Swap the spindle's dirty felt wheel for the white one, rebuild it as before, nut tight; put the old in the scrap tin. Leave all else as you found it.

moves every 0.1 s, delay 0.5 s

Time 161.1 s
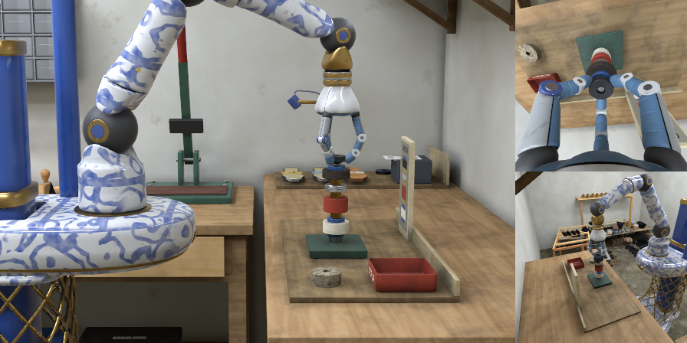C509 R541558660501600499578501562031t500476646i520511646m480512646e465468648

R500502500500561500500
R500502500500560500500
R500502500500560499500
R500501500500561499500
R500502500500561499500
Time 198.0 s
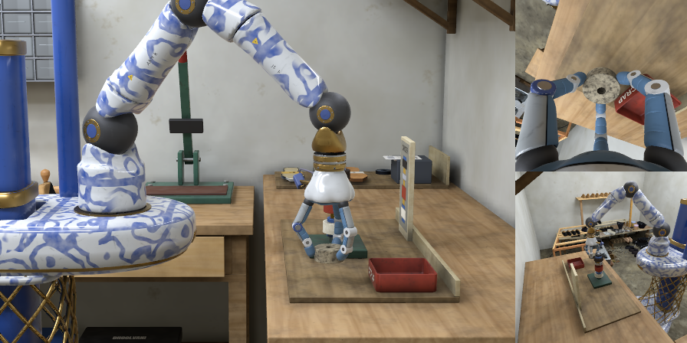C509 R534589602500600500599500511050t500467646i529517646m471516646e472479625

R539505497500496499500
R527507498499497499500
R513508499
R504507499
R501504499500500499500
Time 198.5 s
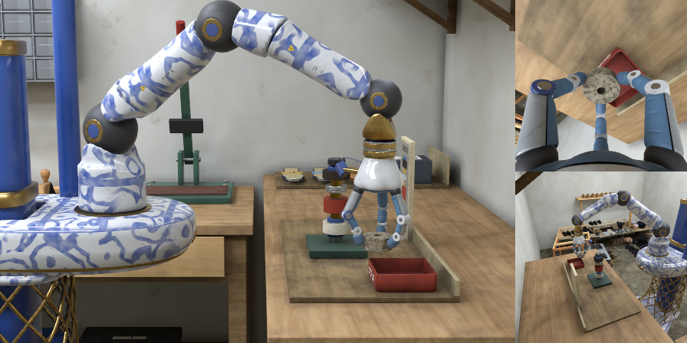C509 R561586600499600500597501524050t500467646i529517646m471516646e487495623

hold
hold
R500500500
hold
hold
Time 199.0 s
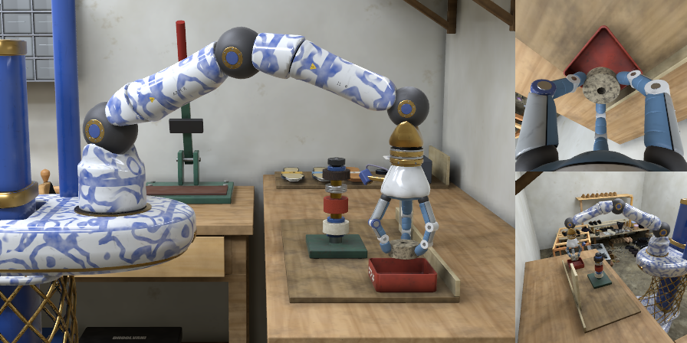C509 R566590600500600500597500525050t500467646i529517646m471516646e492503623

hold
R501504501
R501510501
R501517500
R501521500
R501521500
R500518500
R500513500
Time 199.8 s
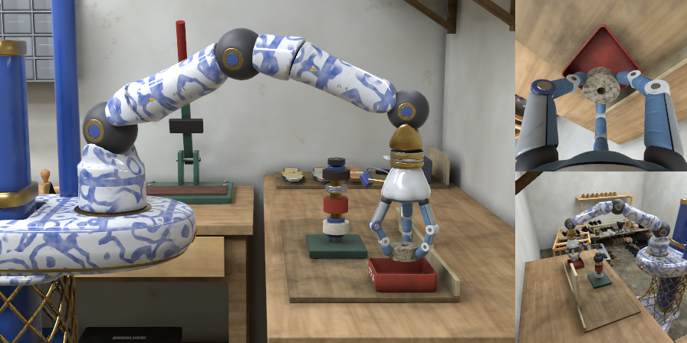C509 R567593600500600500597500526050t500467646i529517646m471516646e493504623

R500508500
R500504500
hold
Rt500513496i485489495
hold
